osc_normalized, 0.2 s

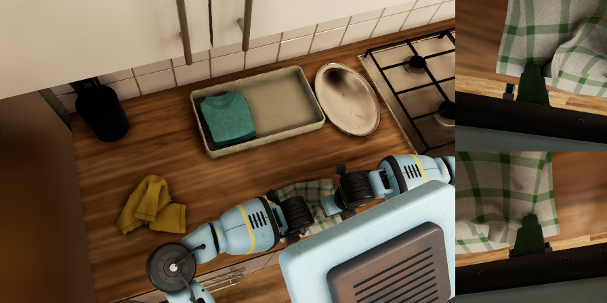R 427 -105 926, 0 0 -100, -1 -100 0, 0. L 410 61 924, 0 1 -100, 0 -100 -1, 0. Base. Camera 253 279 1944, 40 -13 -91, -29 -96 1

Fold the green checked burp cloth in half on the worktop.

[-0.017, -0.048, -0.011, 0.000, 0.000, 0.000, 0.99, 0.000, 0.000, 0.006, 0.000, 0.000, 0.000, 1.00, 0.000, 0.000, 0.000]
